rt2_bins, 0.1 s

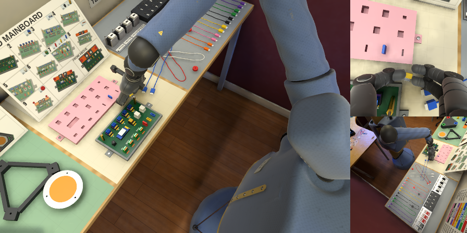R 727 -77 749, 33 -9 -94, 7 -99 12, 11, tips 0 -17 158, 15 15 159, -15 17 160. Base. Camera 235 357 1618, 27 -44 -85, -83 -56 3

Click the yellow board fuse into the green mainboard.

0 128 126 128 128 128 128 241 128 128 128 128 128 128 128 128 128 128 128 128
